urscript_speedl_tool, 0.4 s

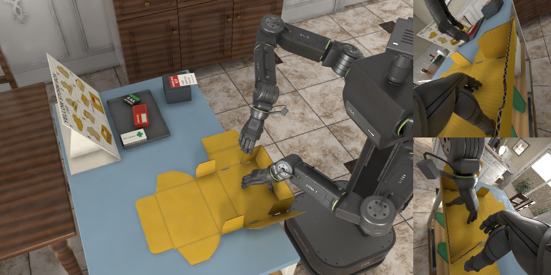R 157 1110 957, -1 100 4, -48 3 -87, 62, tips 12 -4 104, 18 70 105, 3 70 105, -10 71 102, -23 64 92. L 175 1210 848, 2 100 -2, 92 -3 -40, 81, tips 13 11 103, 18 -89 104, 3 -90 106, -10 -90 102, -24 -88 86. Base. Camera 2046, -1 74 67, 100 1 0

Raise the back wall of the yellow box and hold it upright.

speedl(in_tool([-0.110, 0.068, -0.026, -0.21, -0.24, -0.63]), a=5) # right
rq_move(157) # right
set_thumb([0.002, 0.039, 0.000]) # right
set_index([0.000, -0.020, 0.000]) # right
set_middle([0.000, -0.012, 0.000]) # right
set_ring([0.000, -0.014, 0.000]) # right
set_little([0.000, -0.003, 0.001]) # right
speedl(in_tool([0.000, -0.001, 0.000, 0.00, 0.00, 0.00]), a=5) # left
rq_move(0) # left
set_thumb([0.000, 0.000, 0.000]) # left
set_index([0.000, 0.000, 0.000]) # left
set_middle([0.000, 0.000, 0.000]) # left
set_ring([0.000, 0.000, 0.000]) # left
set_little([0.000, 0.000, 0.000]) # left
set_base([0.000, 0.000, 0.000])
